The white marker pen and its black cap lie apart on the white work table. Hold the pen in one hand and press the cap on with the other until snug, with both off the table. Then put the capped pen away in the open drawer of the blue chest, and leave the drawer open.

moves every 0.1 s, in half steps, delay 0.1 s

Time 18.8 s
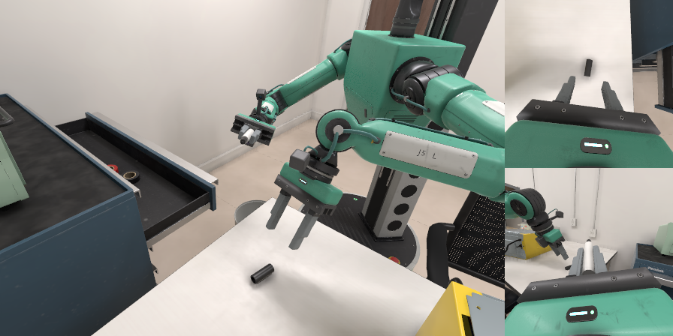C532 R501573399483478404406476522017e528600542 L518595344461587469438500578052e629556334

hold
L495514496
L490534490
L484548484499502498500
L481554483
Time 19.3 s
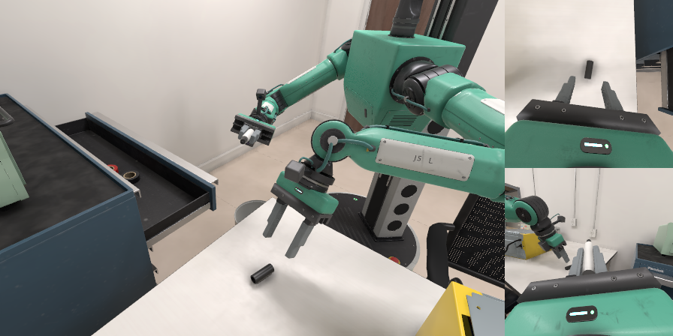C532 R501573399483478404406476523017e528600542 L516603342461587469438500578052e627551334

L481550483
L482544485
L487534489e470458503
L492524493e474480503
L495512496e485488502
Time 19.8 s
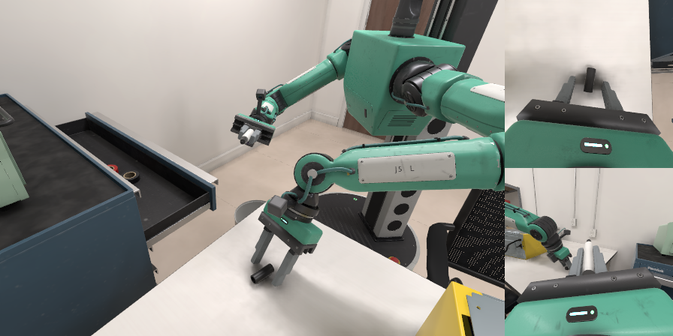C532 R501573399483478404406476522017e528600542 L511614338461587469438500579052e619539334

L499506498498500501460e489490501
L501506497498500501460
L501506497500498500460
L505506493499498498469
hold
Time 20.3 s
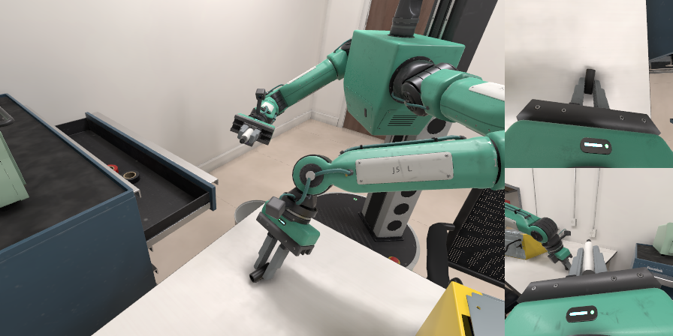C532 R500573399483478404406476523017e528600542 L510614338460587470439499579017e619539334

R503498501 L504506495
hold
L505506497
hold
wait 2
L505478497
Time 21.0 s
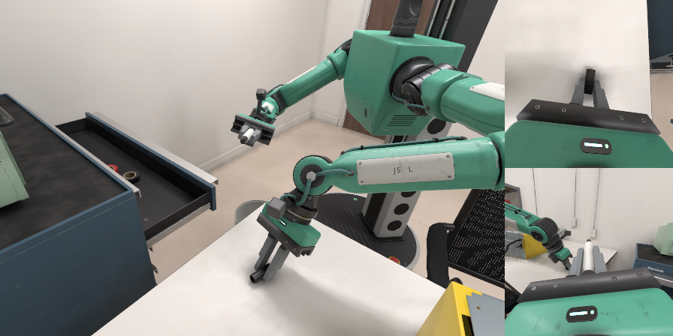C532 R501573399483478404406476522017e528600542 L510614338460587470439499579017e619539334

L503450498
L499418503496504500500
L499404507492508502500
R504496503 L496418509487516505500
R503498501 L491442509482524508500
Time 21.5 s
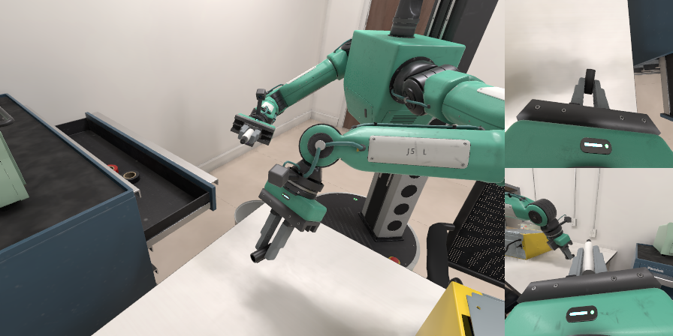C532 R501573399483478404406476523017e528600542 L510595338457584467444503583017e624543334

L490466510478528510500
L490478510478528510500
L490482510478528510500
L491482512478530510500
L491482512478530510500
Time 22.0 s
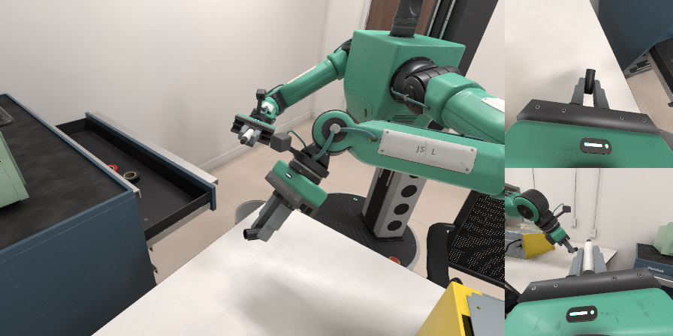C532 R501573399483478404406476522017e528600542 L507589341440572465467518593017e629557334

L491484512477528508500
L491484512477528508500
L492482514478528510500
L492482514478528510500
L492484514478530510500
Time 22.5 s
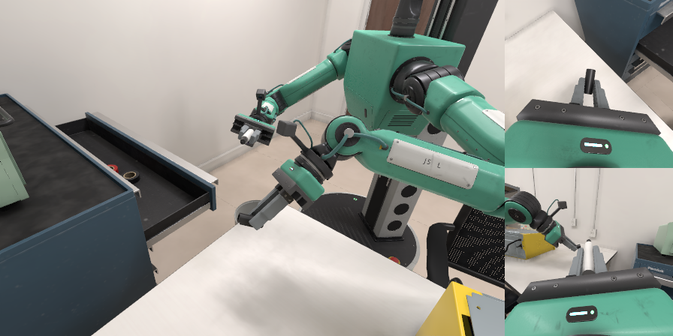C532 R501573399483478404406476522017e528600542 L504585344426560469490536593017e633568336

L490482515478530510500
L490482515478528510500e512514505
L493484516478528510500e512510505
L493484516478528510500
L493482516478528510500
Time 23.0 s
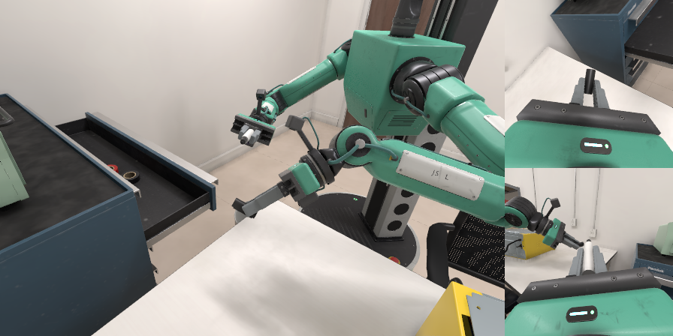C532 R501573399483478404406476522017e528600542 L501581347414547480511555583017e637574338

L493482516478530510500
L493482516478530510500
L494484517478528510500
L494484517478528510500
L494484517478528510500
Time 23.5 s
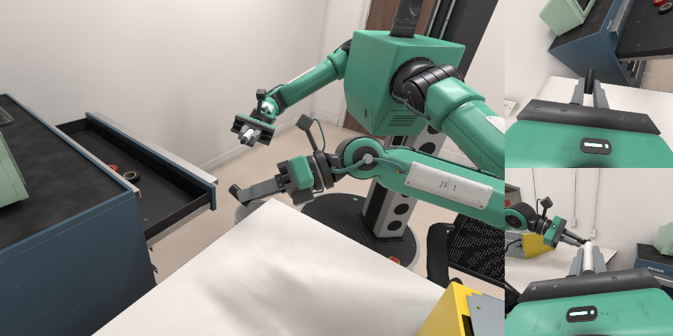C532 R501573399483478404406476522017e528600542 L498577352407536497525572565017e640574338

L494482517477530508500
L495484516479528507500
L494484517478528510500
L494484517478530510500
L495484516478530510500
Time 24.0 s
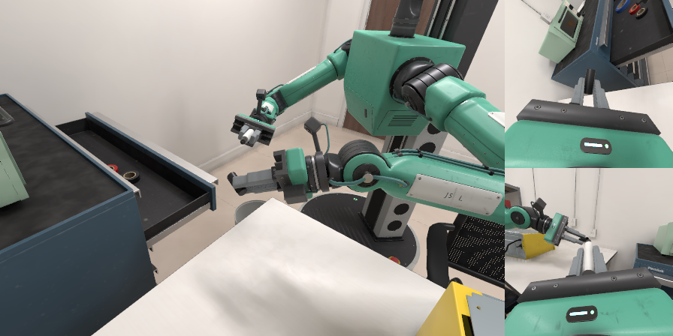C532 R501573399483478404406476522017e528600542 L496573356406529516533586540017e640568337

L496484518478530510500
L496484521478530510500
L496486521477530508500
L497486520475530509500
L498486517478528510500
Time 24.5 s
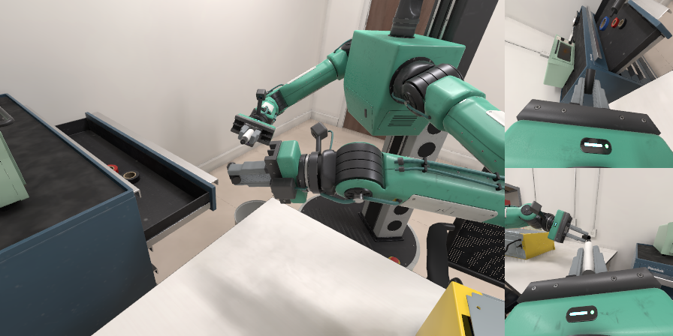C532 R501573399483478404406476523017e528600542 L494570360411527536532594511017e636568336

L498486517478528510500
L497486520478530510500
L497486520478530510500e476474493
L499488523478528510500e477462492
L506496543480524509500e479478496
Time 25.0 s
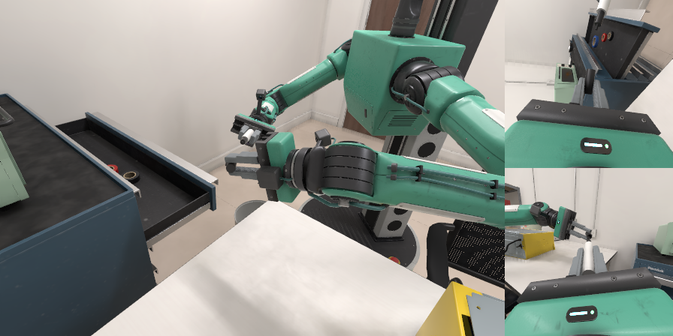C532 R501573399483478404406476523017e528600542 L493567364419527552524596487017e631565335

L510502563483520507500e486498499
L512504562490512503500e496506500
L511504549e500500500
L508504527
hold
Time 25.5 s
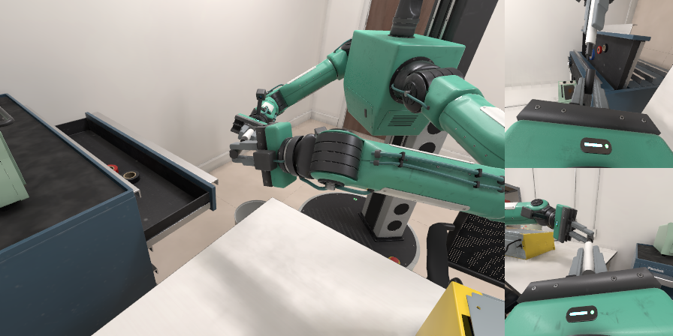C532 R501573399483478404406476522017e528600542 L495568378425530559518595474017e628563335

hold
hold
L508488507500502500500
L511480512
L510486517
L508496518
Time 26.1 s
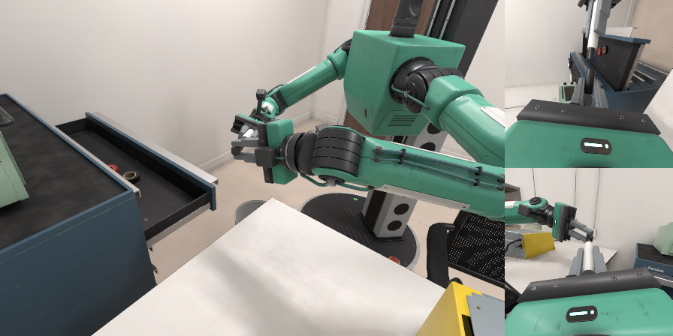C532 R501573399483478404406476522017e528600542 L496566379425530559518595474017e629563335

L505500518
L506502519
L507502521
L508502523
L509502525
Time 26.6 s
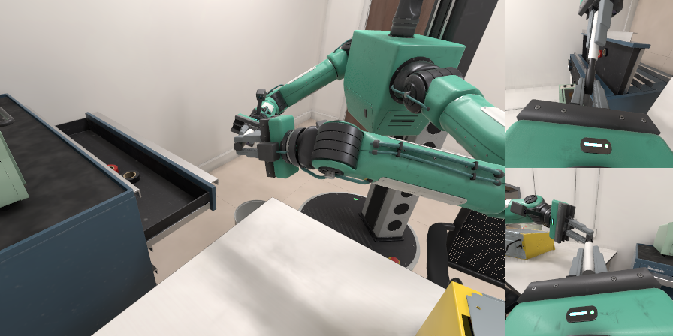C532 R501573399483478404406476522017e528600542 L497567384425530559518595475017e629563335

L507502521
hold
hold
hold
L504496503500502500514
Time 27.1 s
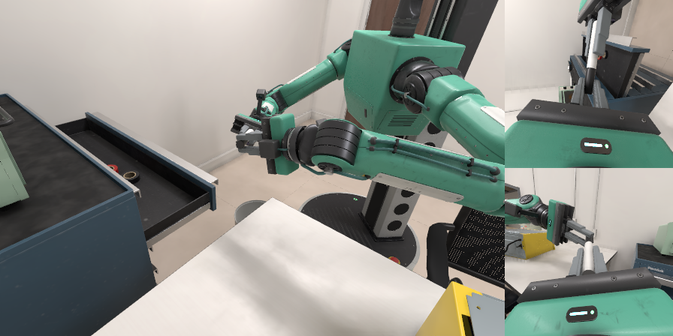C532 R501573399483478404406476522017e528600542 L497568387425530559518595475017e629563335

hold
hold
hold
L499496489e499492498
L491490464e495492498
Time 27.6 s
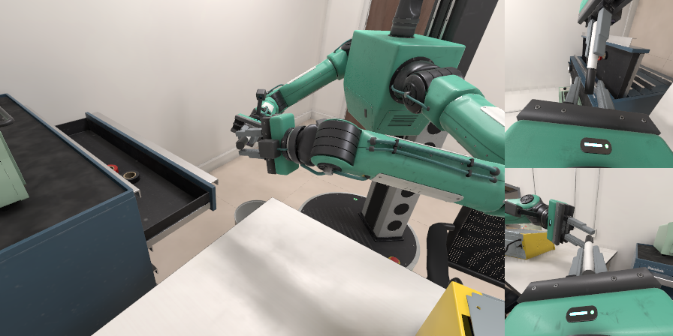C532 R501573399483478404406476522017e528600542 L497568387426530560518595475031e629562335

L492488457e493496499
L497492474e497498499
L501496490e496500500
R502496503 Le500500500
hold
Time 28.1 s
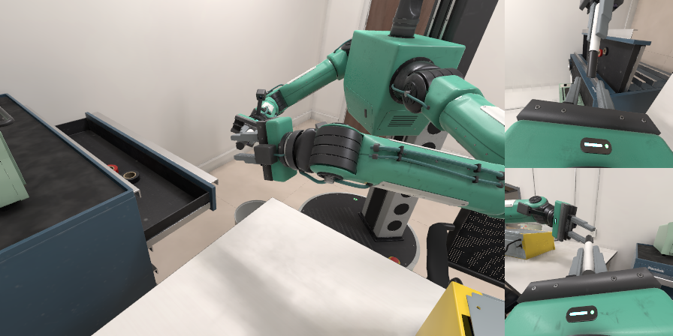C532 R501573399483478404406476522017e528600542 L495566380426530560518595474031e628562335

hold
L504496503500498500469
hold
hold
hold
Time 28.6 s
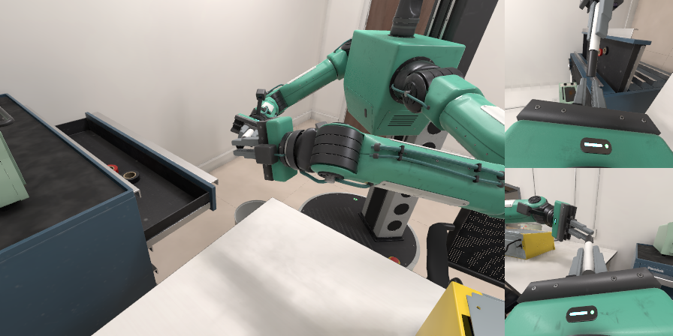C532 R501573399483478404406476522017e528600542 L495566380425530559518595475000e628562335

L504498507
L506502519
L508504527
L510504534500502500500
L513508539
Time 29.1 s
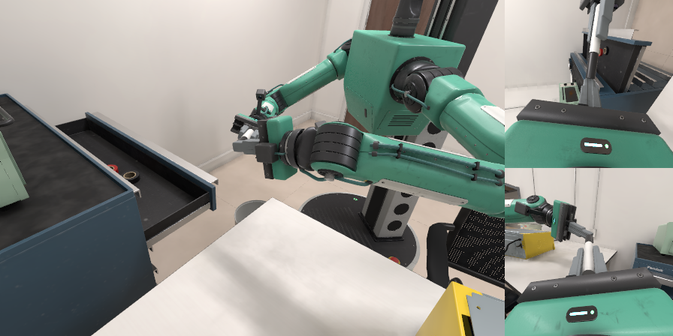C532 R500573400482479404406476523017e528600544 L496567382424529559518595475000e628562335

L514510542
L516512549e495484498
L516512549e496480497
L518512552
L517510550
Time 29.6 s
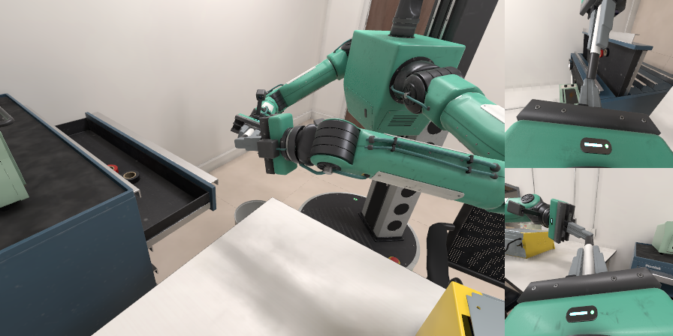C532 R500574401482478404406476523018e528601544 L496568388424529558517595475000e629560335

L516512546
hold
L515510523
L514504504
L509500488501508497531
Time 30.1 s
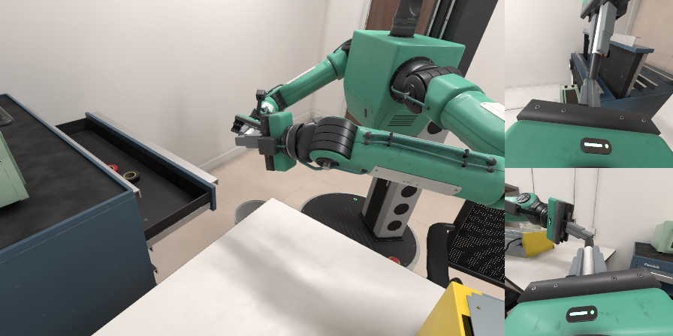C532 R500574402482478404406476523018e528601545 L496568390423529557517595475000e629560335

L504496479e494506501
L505496493
L510500522
L513504539
L510502531
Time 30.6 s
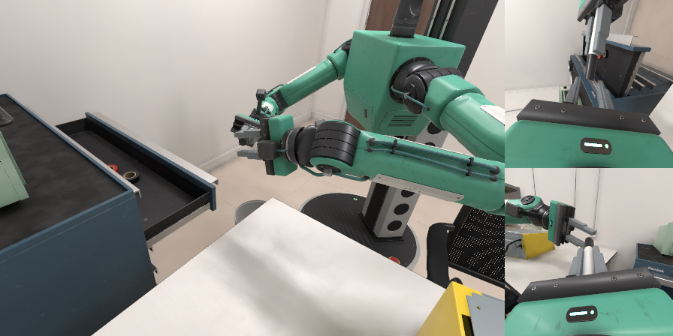C532 R501573399483478404406476522017e528600542 L497569389425530559517595475031e629560335

L508500514
hold
hold
L504496503500500500469
hold
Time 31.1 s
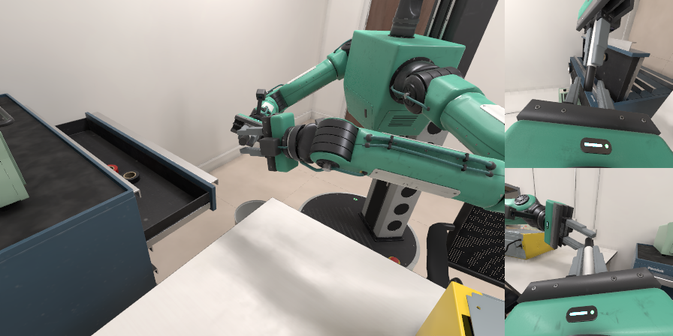C532 R501573399483478404406476522017e528600542 L498569392425530559518595475031e629560335

hold
hold
hold
L503496498
L503496494
L501496493
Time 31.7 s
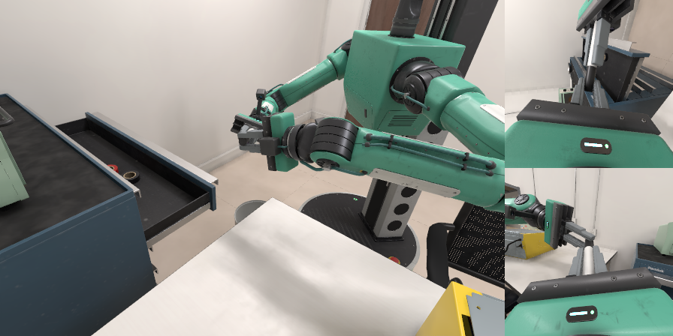C532 R501573399483479404406476522017e528599542 L498569392425530560518595475017e629561335

L502496495500500500500
hold
hold
R502498508498500501535
hold
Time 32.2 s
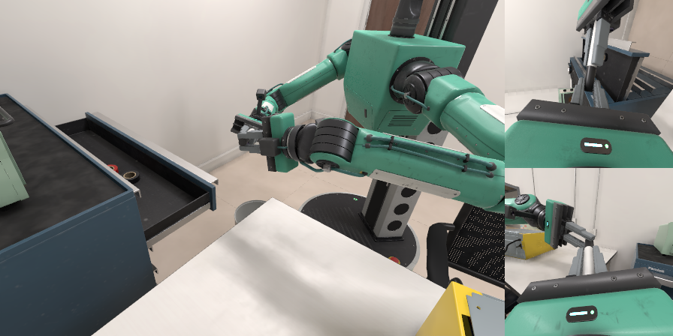C532 R501573398482479404406476523025e528599542 L498569391426530560517595474017e629561335

hold
hold
R505496504
R507500521
R508506543
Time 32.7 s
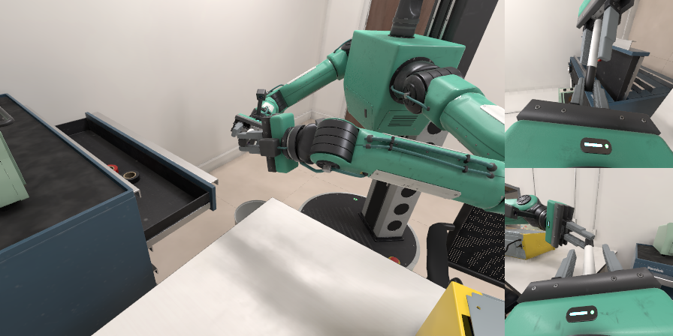C532 R501573401482478404406476523052e528600544 L498569391426530560518595475017e629561335

R511512565
R517516580 L501498502502500499500
R519516583 L491512491506498494500e490494499
R518514582 L479528479512496489500e480522502
R515514576 L467540473519496485500e464562509
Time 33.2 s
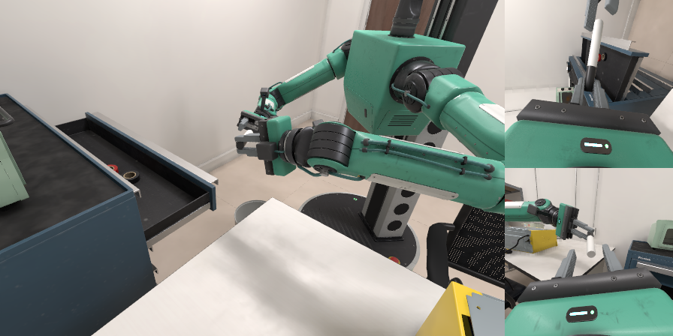C532 R505578421482478404406476523052e529603565 L495572388426530560522595480017e626562335

R515514572 L455552472523494480500e453582515
R513512559 L448556476523490476500
R509508545 L446554482521488472500
R505500525 L449548492520488470500
R503500510 L452544500517488470500
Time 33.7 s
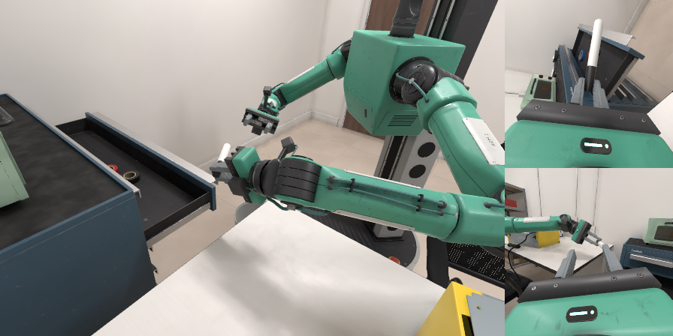C532 R507581435482478404406476523052e534608578 L481587382429534561545589503017e612579339

L451538507515486469500
L452536513515484469500
L454532521512484468500
L456530527509484467500
L458524531508484468500
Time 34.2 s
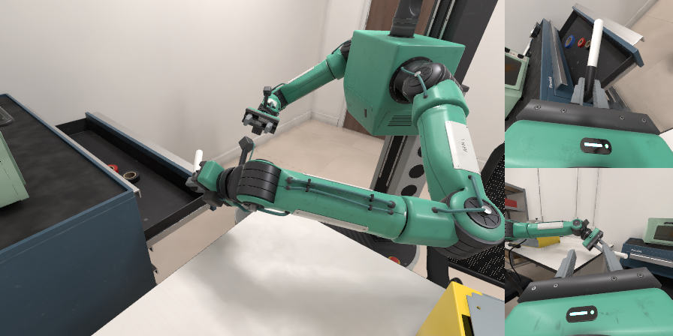C532 R507581435482478404406476523052e534608578 L467597386433548557568570521017e596584344

L460522536508484468500
L462520542507484467500
L461518545506484465500
L465514547504484466500e426488532
L465512552502486467500
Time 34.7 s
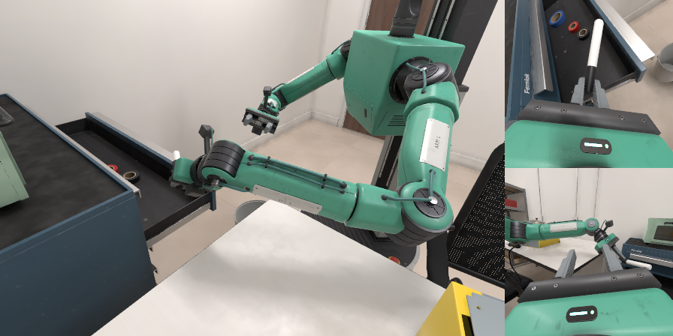C532 R507581435482478404406476523052e534608578 L456604397443565551582544536017e577583351

L467508555502486467500
L469508559501484465500
L470506560501484465500
L470506558499486466500
L471516555500488468500
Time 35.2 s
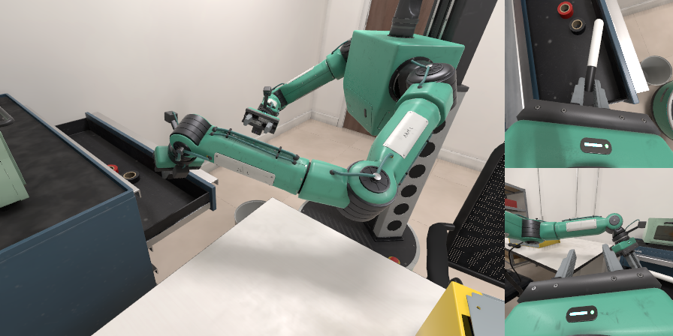C532 R507581435482478404406476523052e534608578 L446607412461580545586515548017e557579365

L470530553501488469500
L476552534501490477500
L485572511499494489500
L493584495
L495584491e497528520
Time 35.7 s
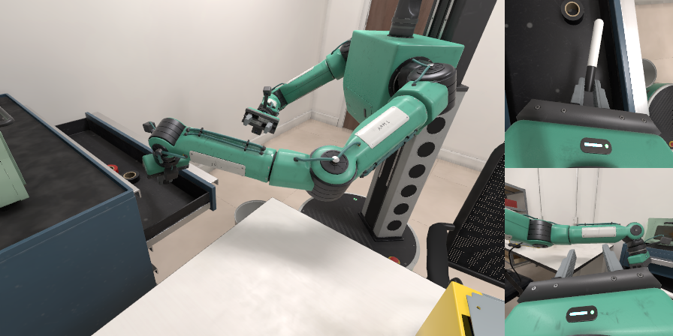C532 R507581435483478404406476523052e534608578 L441621419473586543584499555017e547580377

L496578493
L496566493
L498548497
L502532499
L503516501
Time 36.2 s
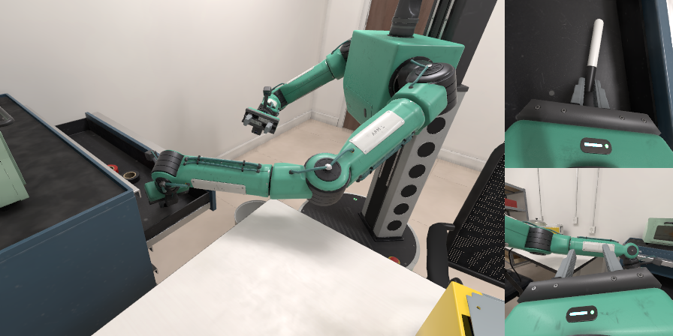C532 R507581435483478404406476523052e534608578 L439640418472586543584500555017e547588382

hold
hold
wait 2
L503502501
L503498501499500498517
hold
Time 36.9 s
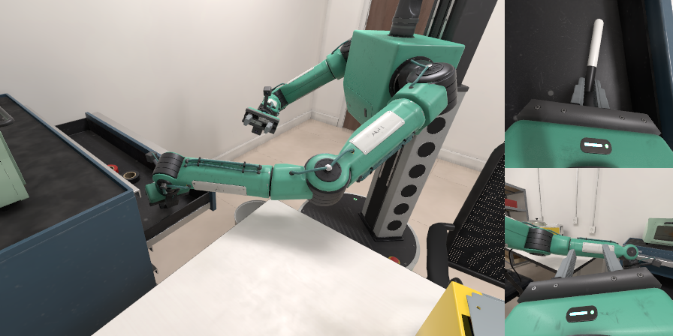C532 R507581435483478404406476523052e534608578 L439640418472586543584500555022e547588382

hold
L500498500
L500494500
L501472502
L502442503
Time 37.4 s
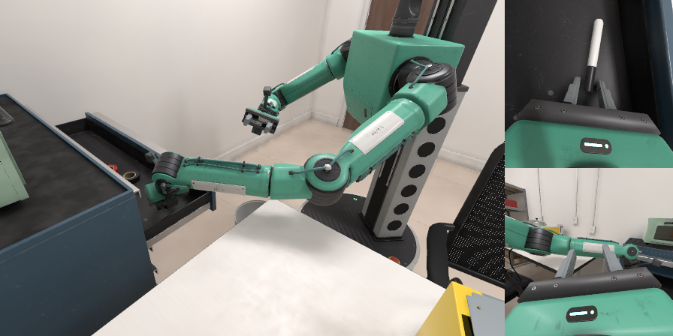C532 R507581435482478404406476523052e534608578 L439638418473586543584499555034e547587381

L507416508
L511404512e498464480
L514398517e498460480
L516400521e498466488
L520404528e497468490
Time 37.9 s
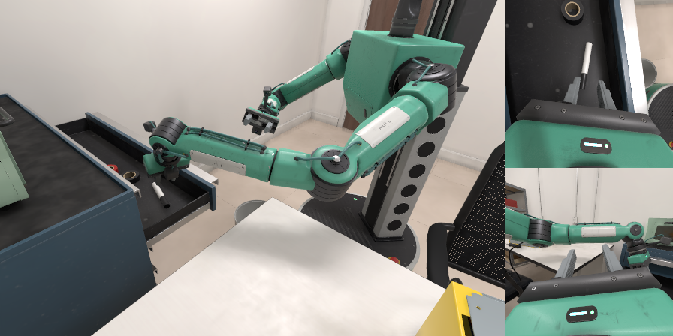C532 R507581435483478404406476523052e534608578 L442613421472586543584500555034e547578376

L523412529e498472492
L521430525e497476495
L515452519
L508474510
hold
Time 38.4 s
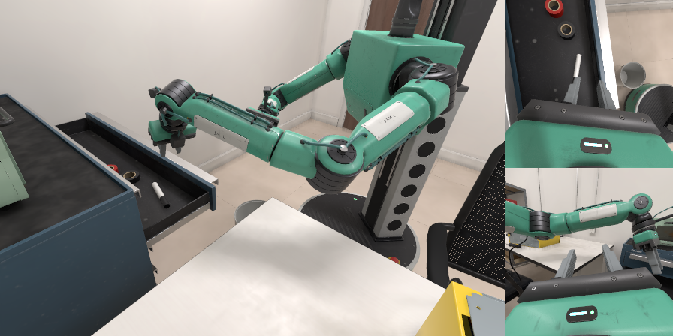C532 R507581435483478404406476523052e534608578 L446597426472586543584500555034e547572373

hold
hold
hold
L502498503
hold
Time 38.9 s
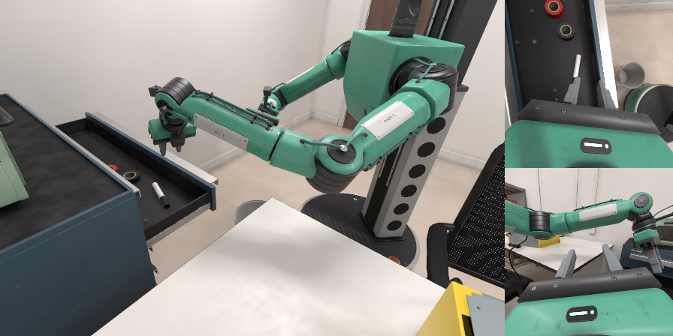C532 R507581435483478404406476523052e534608578 L446597426473586543584499555034e547572373

hold
hold
hold
hold
hold
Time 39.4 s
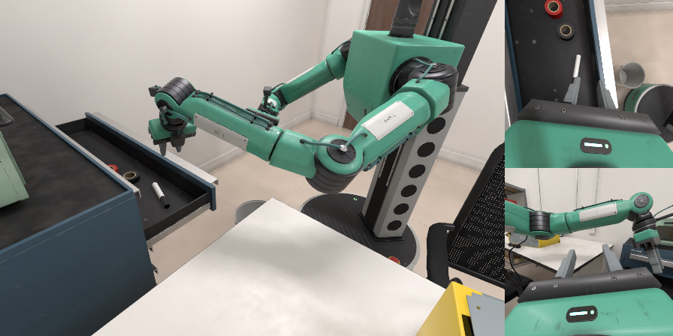C532 R507581435483478404406476523052e534608578 L446597426473586543584499555034e547572373

done
